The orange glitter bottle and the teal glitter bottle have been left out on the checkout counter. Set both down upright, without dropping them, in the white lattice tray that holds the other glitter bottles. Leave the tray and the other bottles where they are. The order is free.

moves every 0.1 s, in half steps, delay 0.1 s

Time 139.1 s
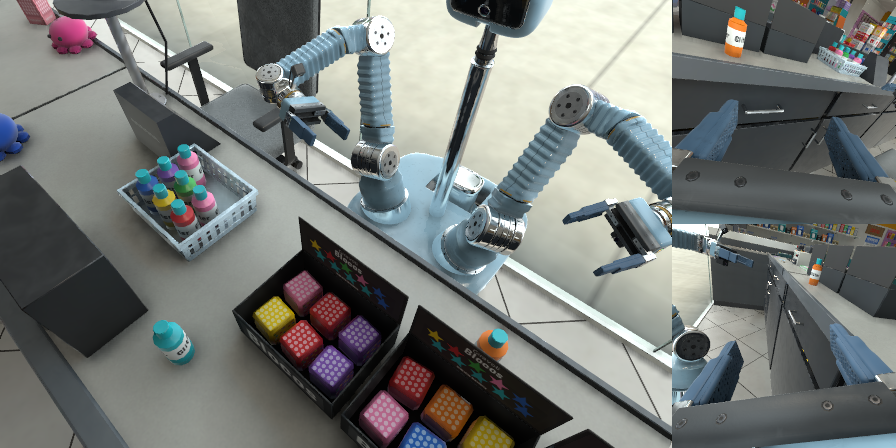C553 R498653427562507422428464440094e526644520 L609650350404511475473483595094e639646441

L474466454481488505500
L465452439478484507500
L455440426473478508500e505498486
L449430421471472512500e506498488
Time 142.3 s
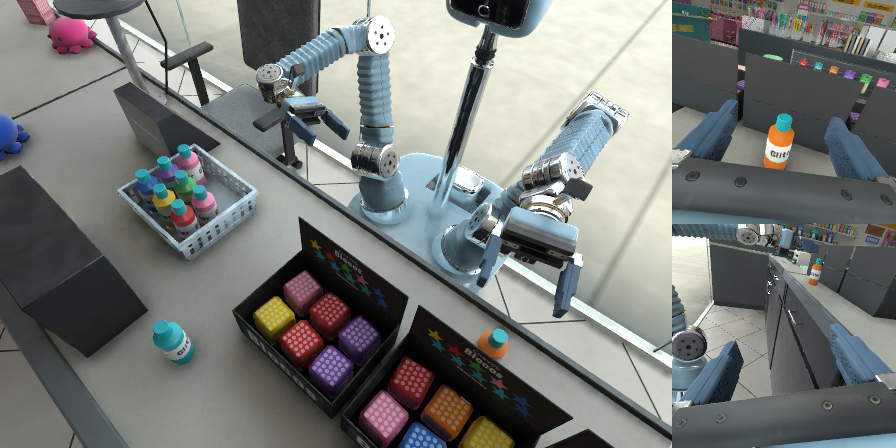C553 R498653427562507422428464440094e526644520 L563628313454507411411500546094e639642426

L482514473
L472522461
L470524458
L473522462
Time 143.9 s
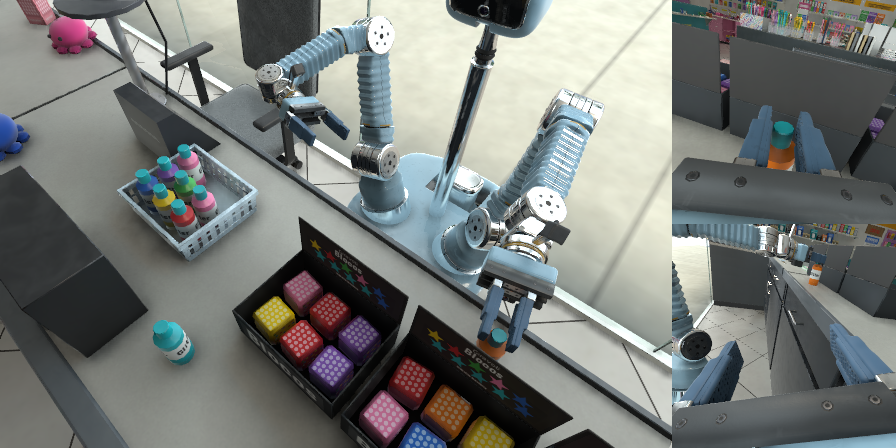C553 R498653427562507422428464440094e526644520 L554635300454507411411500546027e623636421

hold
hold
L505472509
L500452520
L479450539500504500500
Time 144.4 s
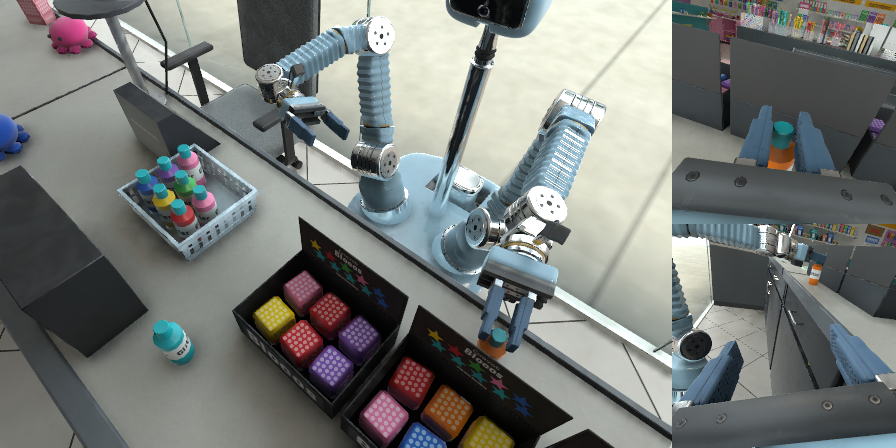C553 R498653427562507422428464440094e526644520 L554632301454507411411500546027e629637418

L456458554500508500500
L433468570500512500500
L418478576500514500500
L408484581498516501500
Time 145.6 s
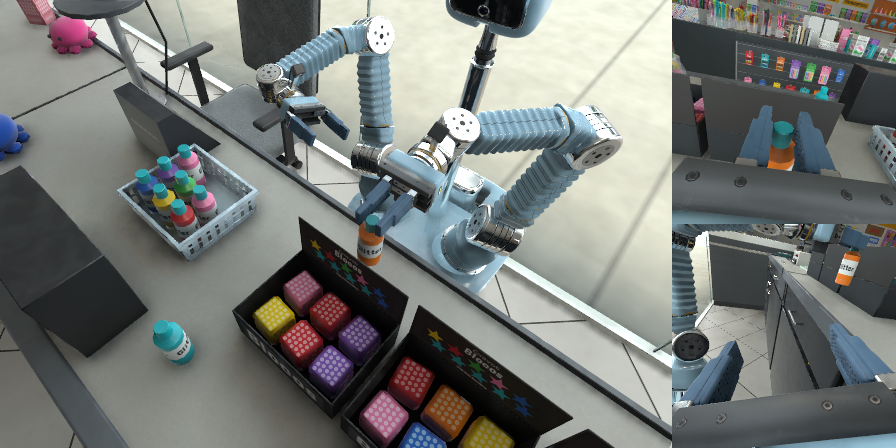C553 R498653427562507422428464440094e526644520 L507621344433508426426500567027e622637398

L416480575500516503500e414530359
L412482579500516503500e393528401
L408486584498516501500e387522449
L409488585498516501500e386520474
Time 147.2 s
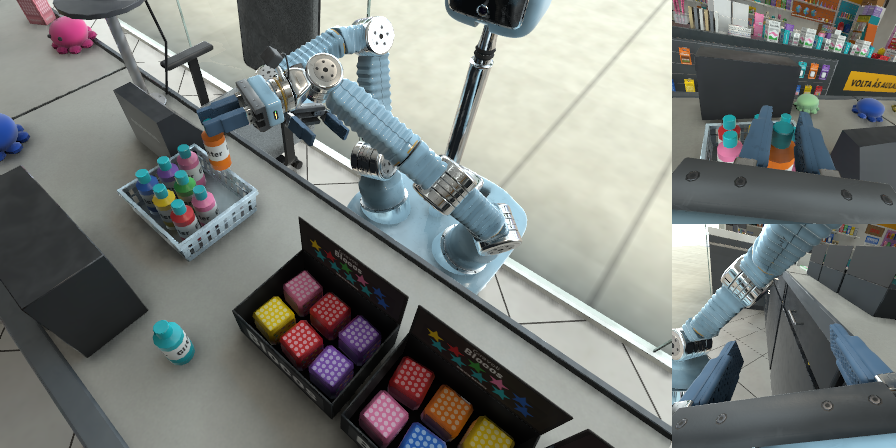C553 R498653427562507422428464440094e526644520 L442616392412507453453500588027e556654391

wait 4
L506494498
hold
hold
hold
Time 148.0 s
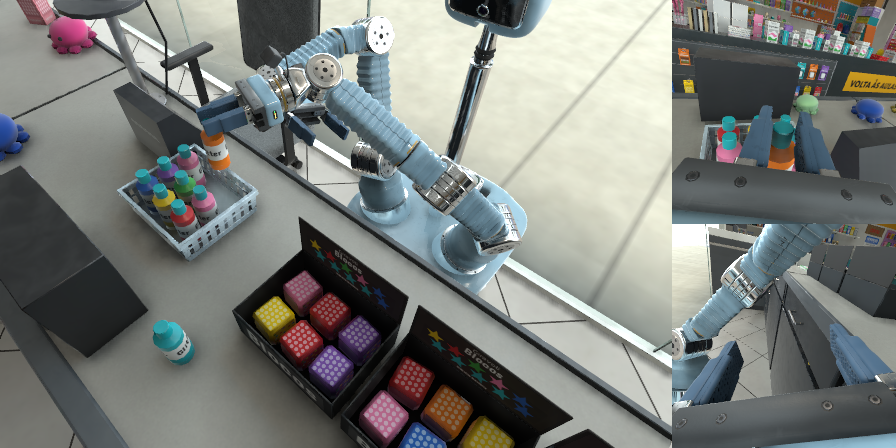C553 R498653427562507422428464440094e526644520 L442616392412507453453500588027e556654391

L486498488
L468504479
L462518477502502499500
L470532480
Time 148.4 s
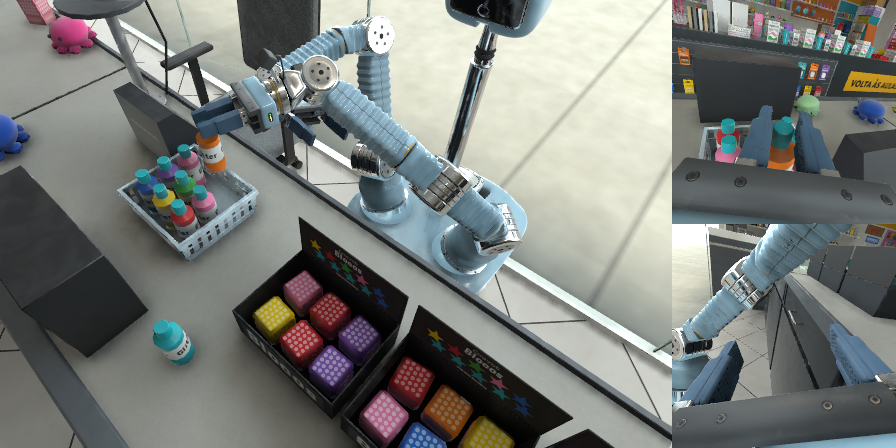C553 R498653427562507422428464440094e526644520 L438617389412507453453500588027e552656393

L485548487500500500500
L495562494
L503556500
L504544499
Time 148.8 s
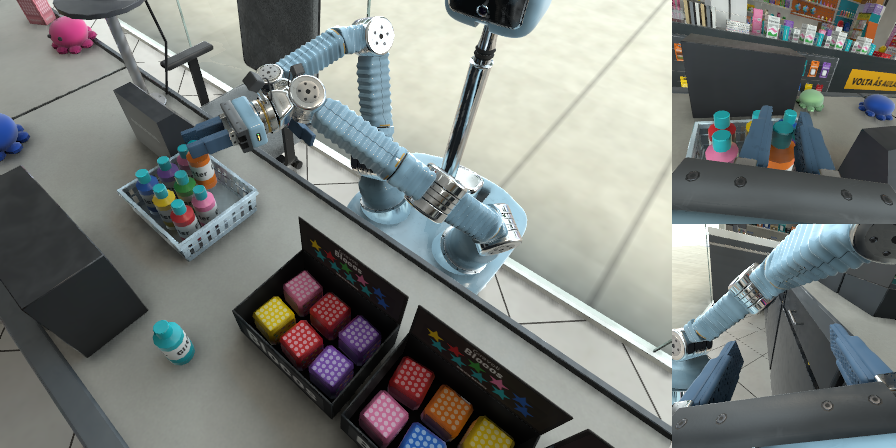C553 R498653427562507422428464440094e526644520 L434628387412507454453500588027e553658386

L503532500
L503522500
L503510500
L503502500500500500516
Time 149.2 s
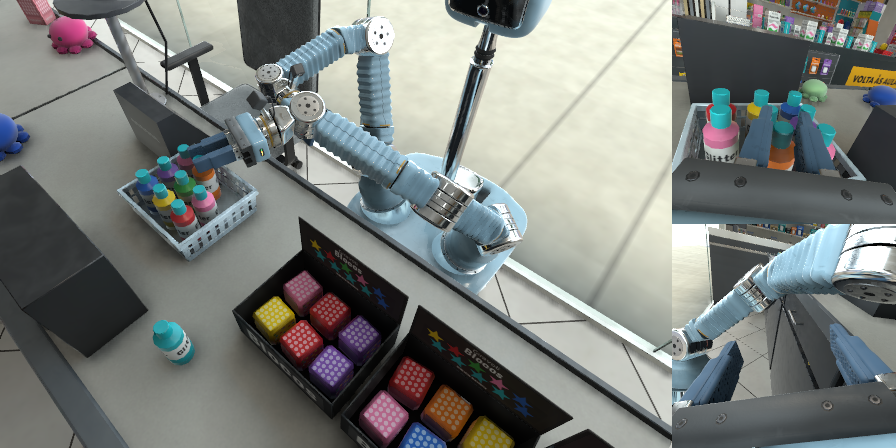C553 R498653427562507422428464440094e526644520 L434634387412507454453500589027e555658383

hold
hold
hold
hold
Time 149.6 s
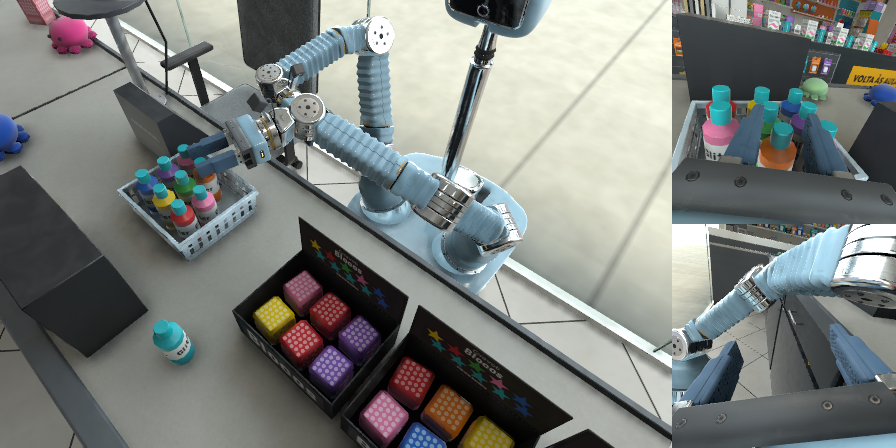C553 R498653427562507422428464440094e526644520 L434634387412508454453500589043e555658383

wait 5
L524490512e509496493
L546484523500500500540
L566480530497498500540
L578480528493492498540
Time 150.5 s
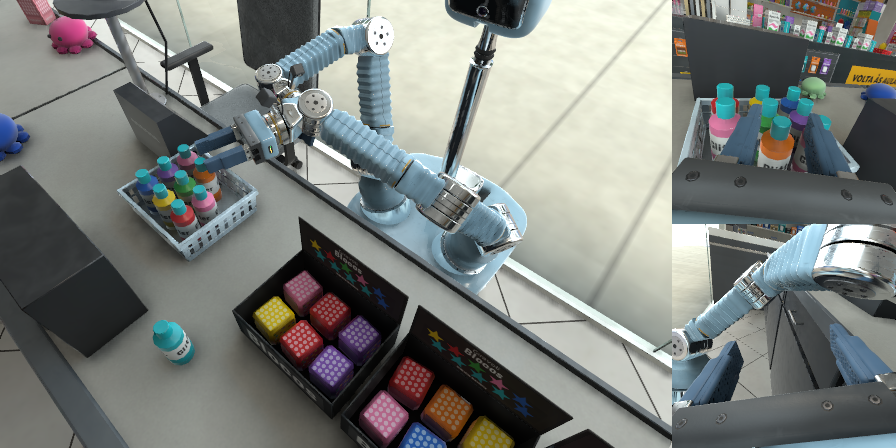C553 R498653427562507422428464440094e526644520 L441633390412507453453501588061e559655381

L593480529488484494533
L609480527483476491500
L621482523481472489500
L627484513481472489500
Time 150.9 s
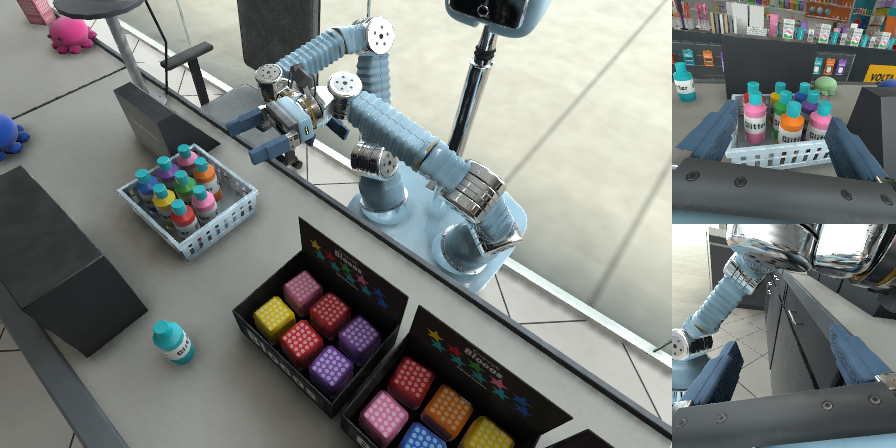C553 R498653427562507422428464440094e526644520 L462629396419506441442512581094e571647384

L624486493483476491500
R502494496500502500460 L620488475485478491500
R495482481504506495460 L618490454488482491500
R488468461507510489462 L611494441492486493500e618478492
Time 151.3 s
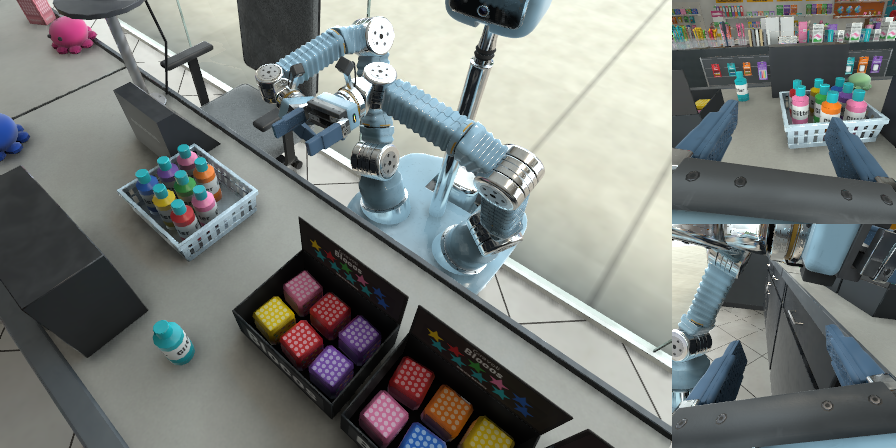C553 R497652425561507421427465441071e526644520 L485627392429503430433524570094e588641385

R475450436509518483500 L609496431494490495500
R470438419511522479500 L605496429495490496500
R465432413512526476500 L604496432494490495500
R463430407513528475500 L605498434494490495500
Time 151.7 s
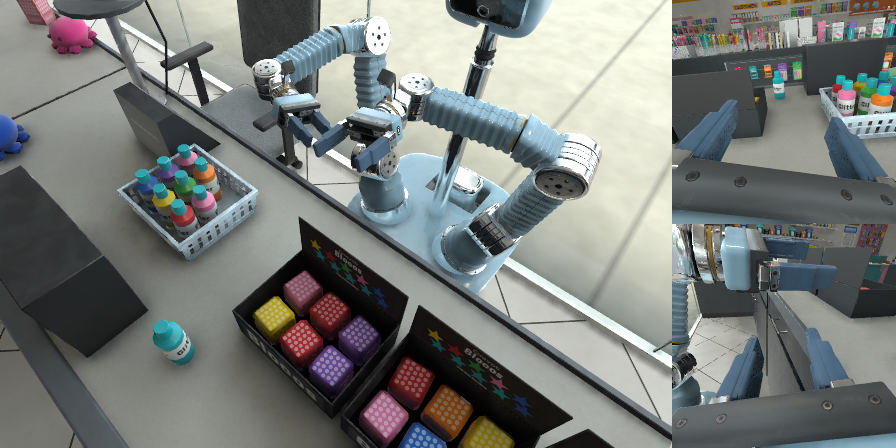C553 R492642411551506414416480449048e522642514 L505627379433501426429529564094e618637393

R459436405510530477500 L604498435495490496500
R456442400508532478500 L606496431496492498500
R452452396505536484500 L607496430495492496500
R450460397502538486500 L607496432495492496500
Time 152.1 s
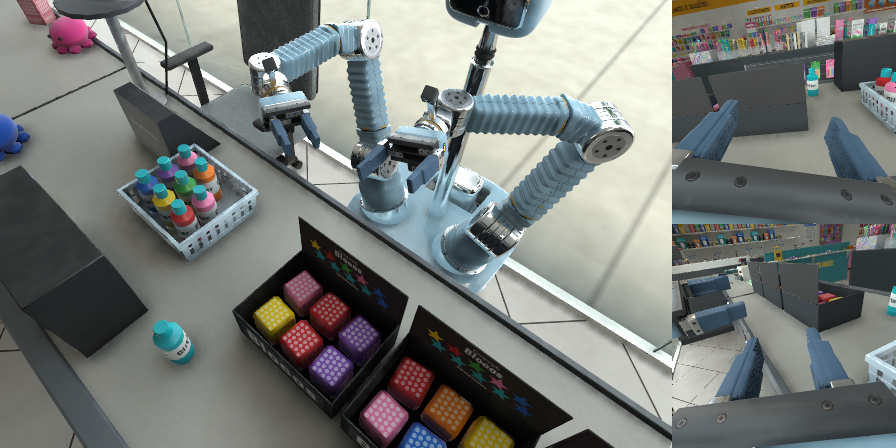C553 R483631391533506406406496466048e515640506 L526627365437499422426533559094e641641418

R448472396498540491500 L604496432495490496500
R445480396496542495500 L604496432495490496500
R446490400496542498500 L601498432495490496500
R445496406496542501500 L603496433495490496500
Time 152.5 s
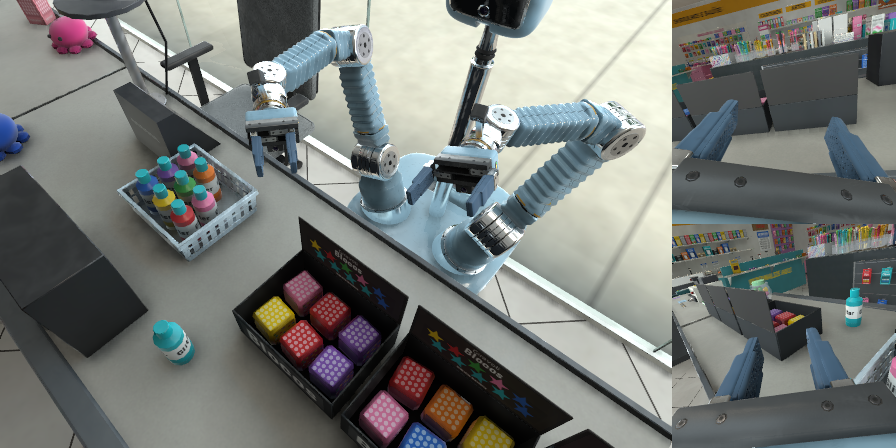C553 R472627370508504400400500492048e508639496 L546627352442497418424537553094e653649426

R444498404494542502500 L599496436495492496500
R443500400494542502500 L593496441495492496500
R442502396496538501500 L573498451496494498500
R443500397496534501500 L550498466496494498500
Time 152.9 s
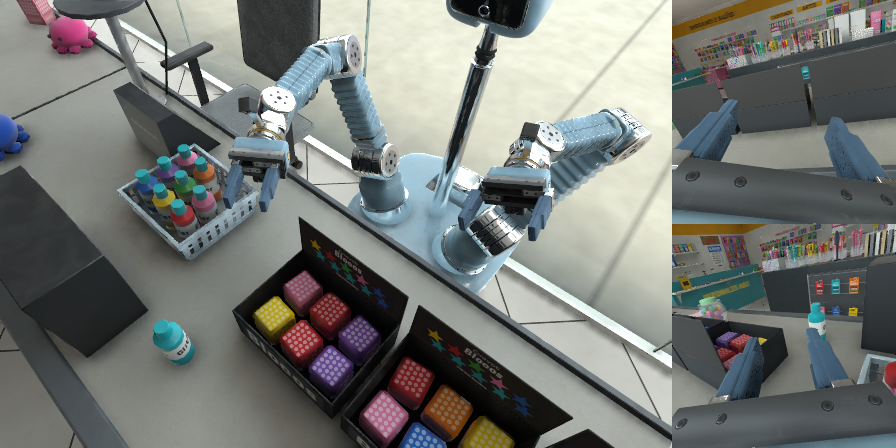C553 R461628351481502402402500519048e501640481 L564627340446496416422541548094e661655428

R446498395497530502500 L528496484
R453498397497528502500
R454498402498526501500
R457496409498522501500
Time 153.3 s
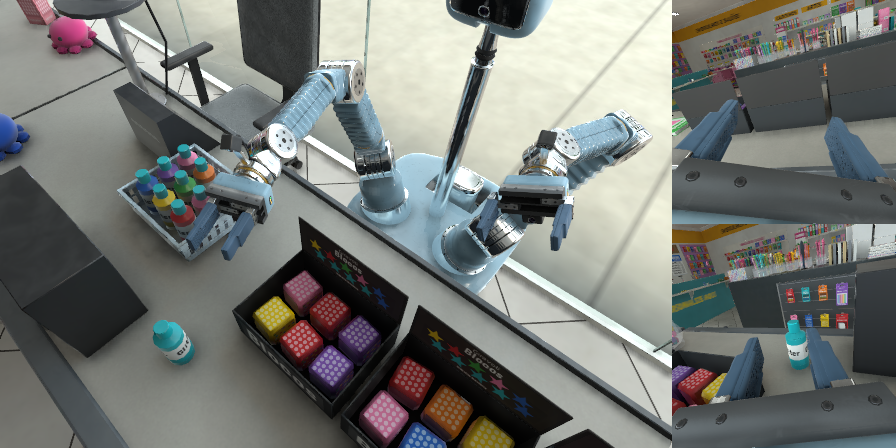C553 R450629329464501407407500537048e506642455 L567627337447495415422542546094e662656429

R468494429498518501500
R479496450498514501500
R490496477
hold
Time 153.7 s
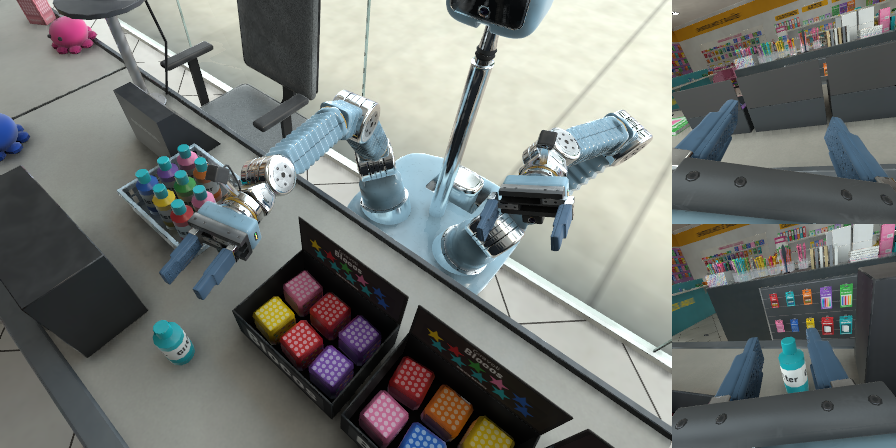C553 R446628318455501410410500545048e512648437 L568627337448495415422542546094e662656429

hold
hold
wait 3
R498494504 L498498504
L496498505
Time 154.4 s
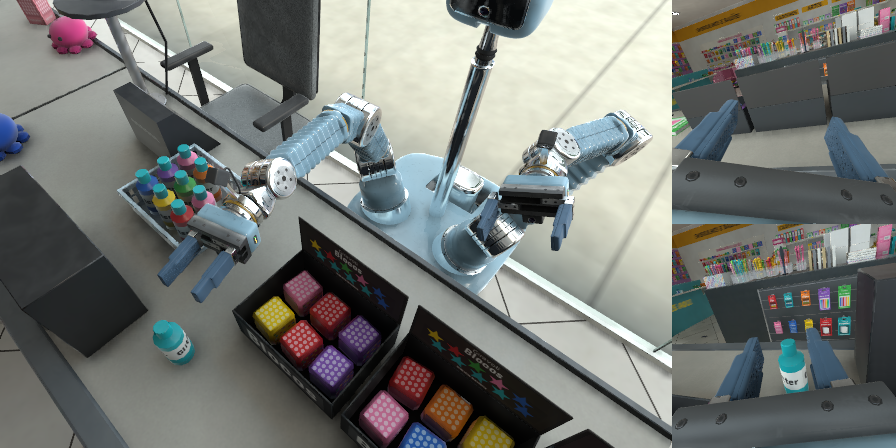C553 R446628318455500411411500545048e512648437 L567627338447495415422541546094e662656429

hold
hold
hold
R493506488
R486516473498500501500
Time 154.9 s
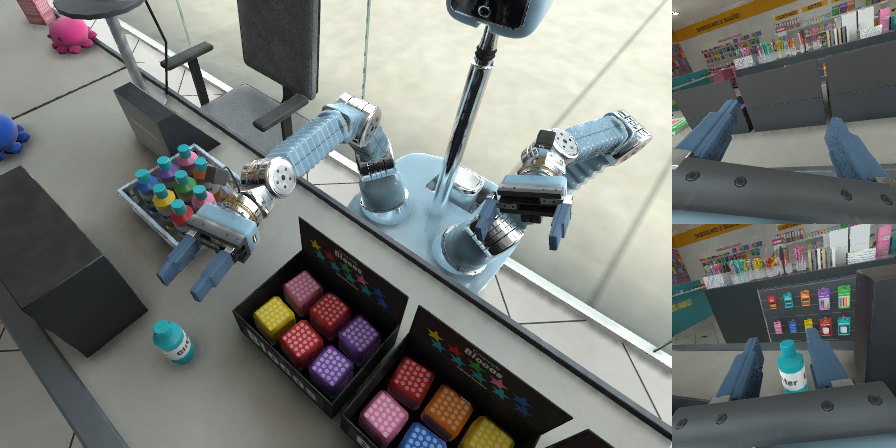C553 R445628318455500411411500545048e511649436 L567627338447495415422542546094e661656429

R479524460
R479524460
R483518468497498500500
R488510474
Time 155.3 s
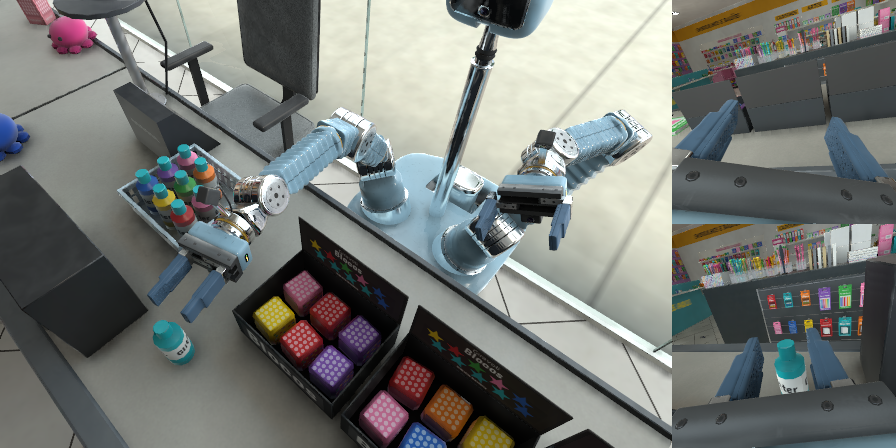C553 R442633310455500411411500545048e507657428 L567627338447495415422542546094e662656429

R487502480498500501500
R491502482
R494500489
hold
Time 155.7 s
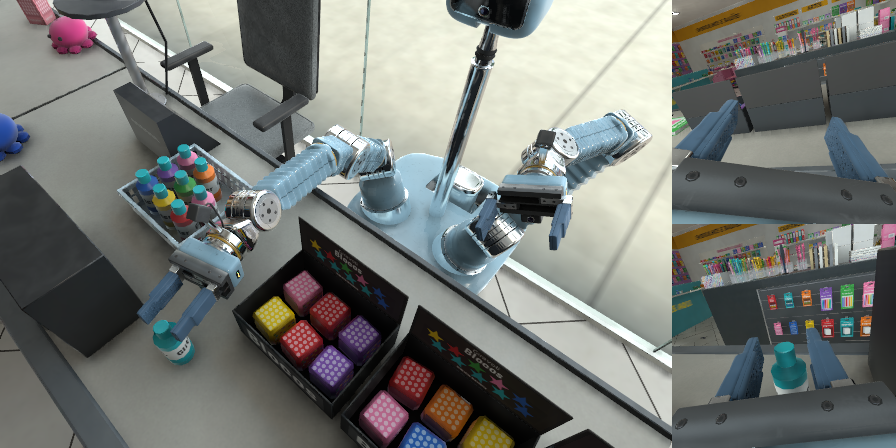C553 R439635306455499411411500545048e505662422 L567627338447495415422542546094e662656429

hold
R500496503498500501460
R500496503498500501460
R500496503500500500460
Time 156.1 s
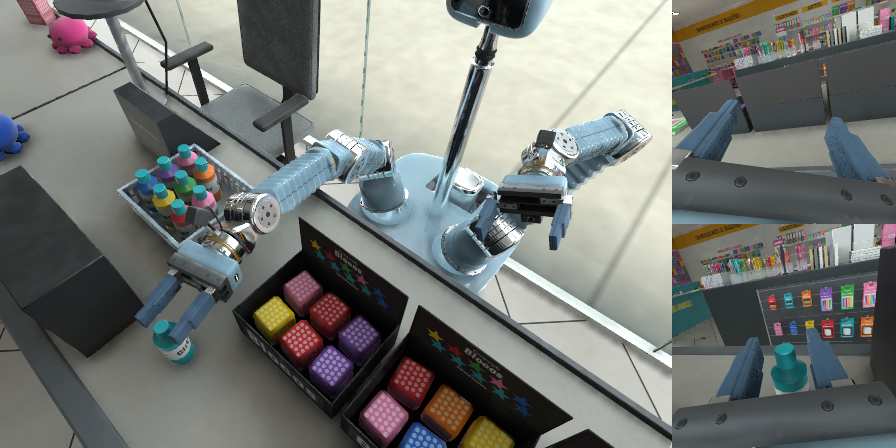C553 R439635305455498411411500545037e504663422 L567627338447495415422542546094e662656429

R502496503500500500471
hold
hold
hold
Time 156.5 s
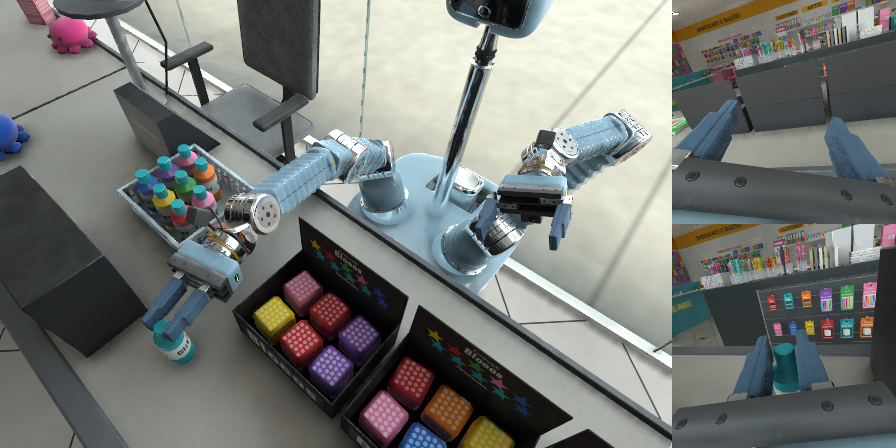C553 R439635305455498411411499545027e505662422 L567627338447495415422542546094e662656429

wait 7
R508488519499500498500
R514480537
R519472554
R520474558502502499500
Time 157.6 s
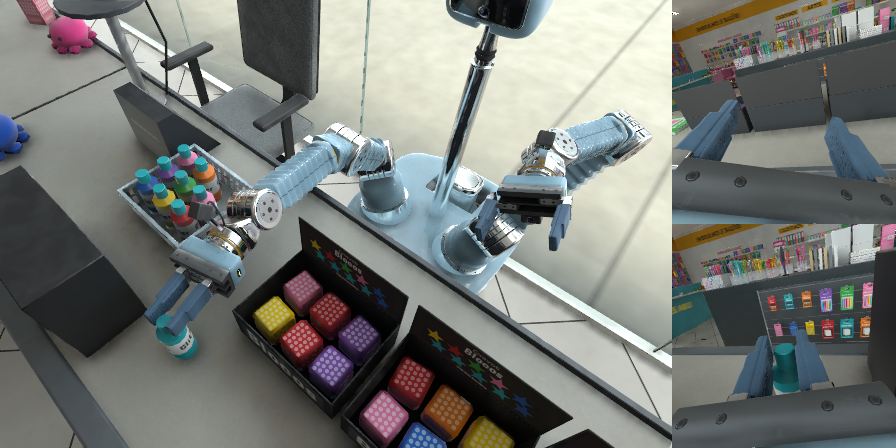C553 R441633310455498411411500545027e507655430 L567627338447495415422542546094e662656429

R524472570
R528468585502504499500
R530466598502506499500
R533466601502506499500
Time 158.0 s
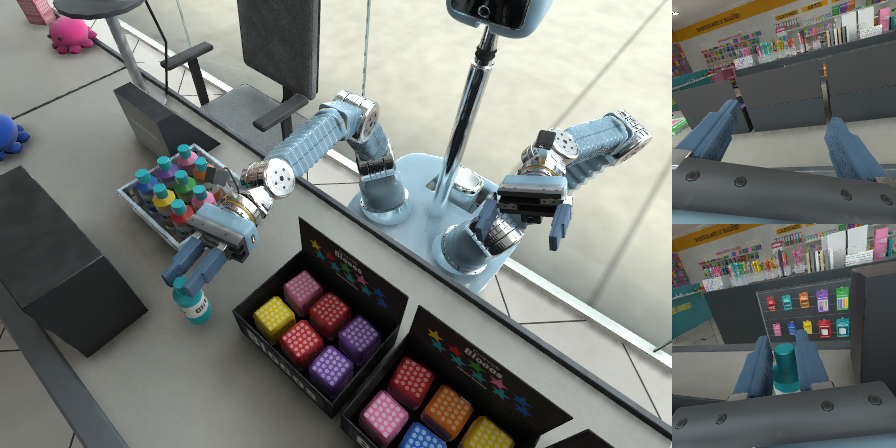C553 R446627324454499411411500546027e514643446 L567627338447495415422542546094e662656429

R531466602502506499500
R531466602502508499500
R530466601502508499500
R530464604502508499500
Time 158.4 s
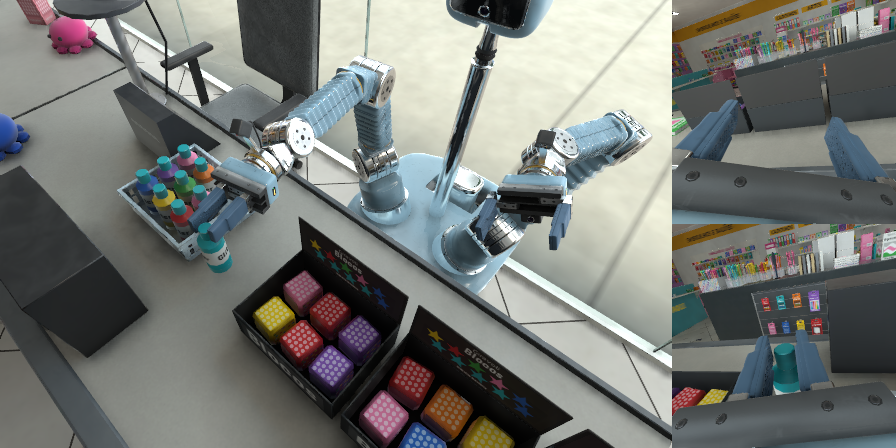C553 R452622344450500414414500550027e525636463 L567627338447495415422542546094e661656429

R516468606502510499500
R505472608500514500500
R487478601497516502500e554498547
R475484592497518502500e545500536
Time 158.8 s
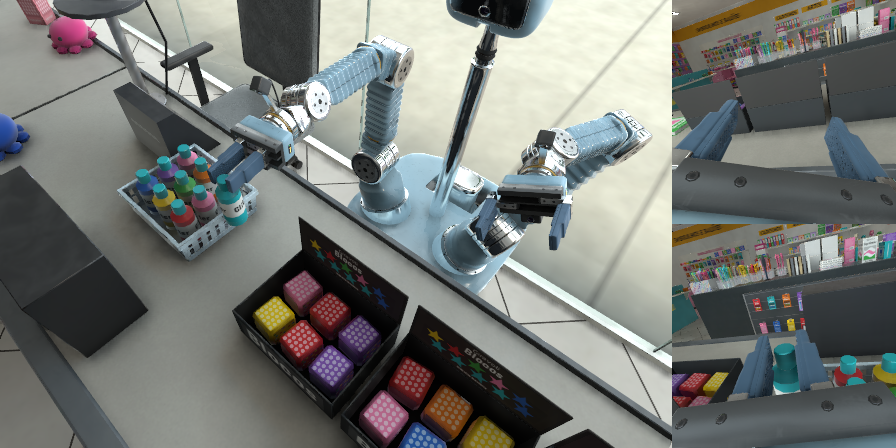C553 R455617364444501417417500556027e536634476 L567627338447495415422542546094e661656429

R472488575497516502500
R480488553497512502500
R488490530498508501500
R495492514
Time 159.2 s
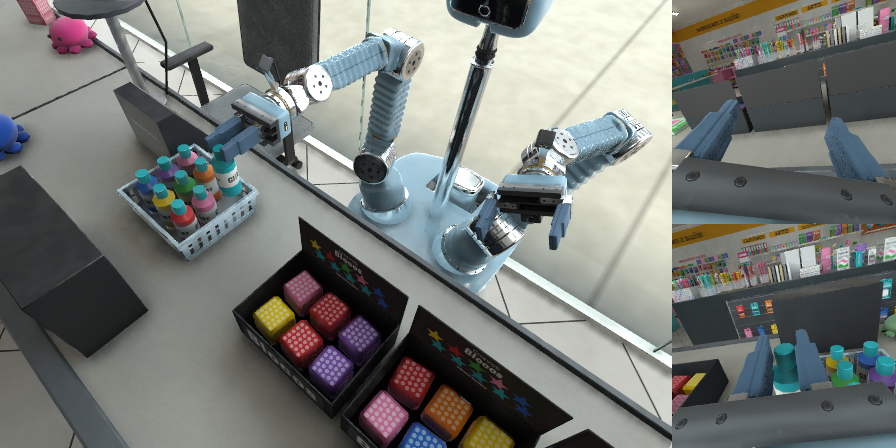C553 R450616377437498422422501563027e540634481 L567627338447495415422542546094e661656429

hold
hold
R490504503498500501500
R481516505
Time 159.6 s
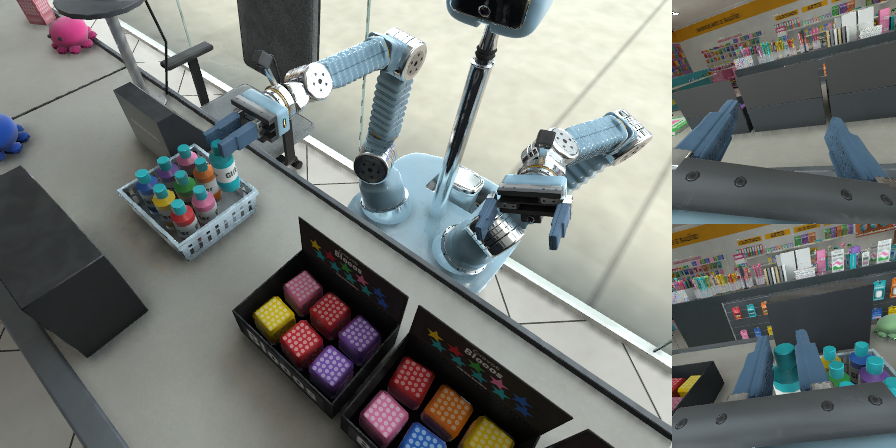C553 R450616378436498423423500564027e540634481 L567627338447495415422542546094e661656429

R481536505498500501500
R492548503
R500554503
R501552502
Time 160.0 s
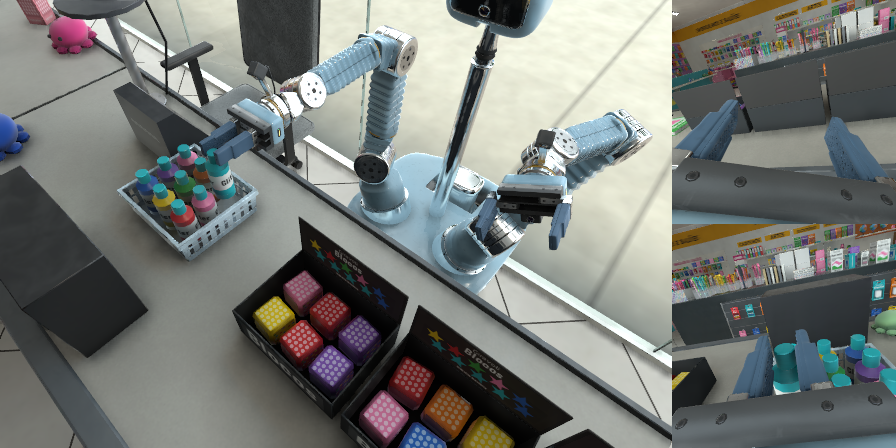C553 R447624378436497423423500564027e534634486 L567627338447495415422542546094e661656429

R501542502
R500528500
R503520500
R501514502
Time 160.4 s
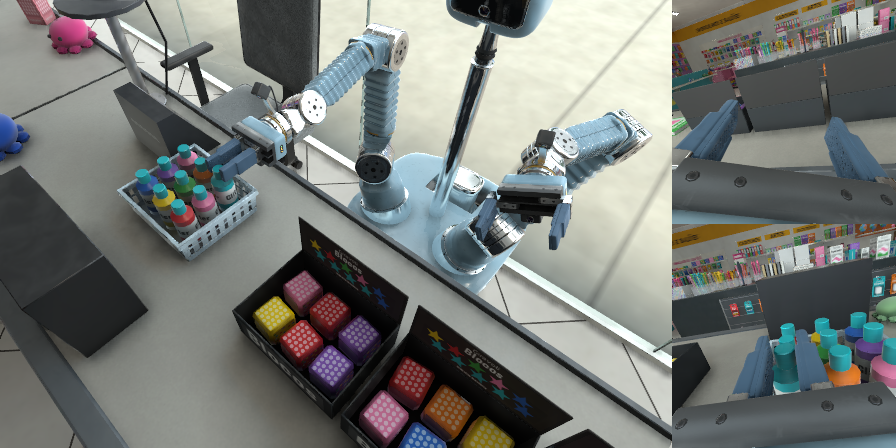C553 R447632378436497423423500564027e530634489 L567627338447495415422542546094e661656429

R501508502
R500500503500500500516
hold
hold
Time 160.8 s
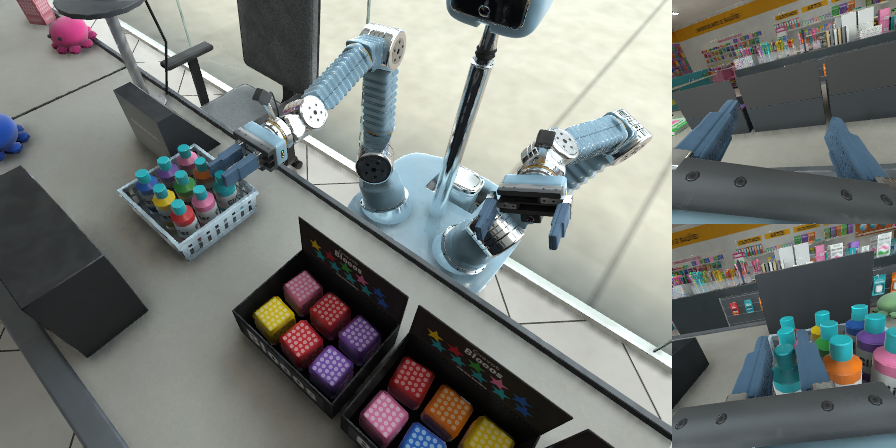C553 R447634378436498423423500564042e530634489 L567627338447495415422542546094e661656429

hold
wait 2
R512492519501506502500
R524486534502510503500
R526486530e563502497
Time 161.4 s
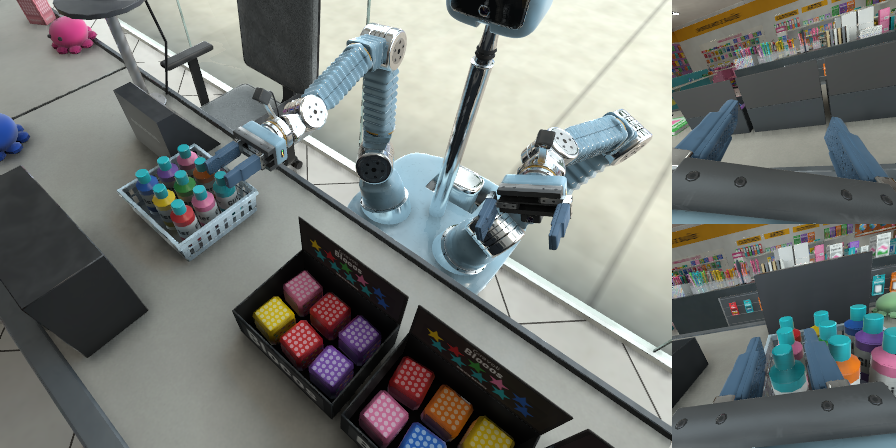C553 R448633380434498425425499566043e536635489 L567627338447495415422542546094e661656429

Re535502490
hold
R499494511501504502540e526502488
R506480544502512503540e563508489
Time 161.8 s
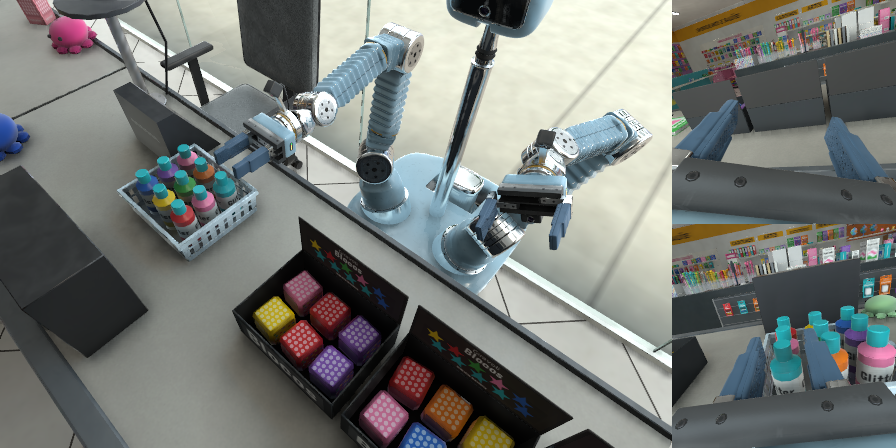C553 R450632383433498426426499567043e541635488 L567627338448495415422542546094e661656429

R509468577505522506540e594516488
R508456602505530509536
R503452612506534511500
R500452608506534508500
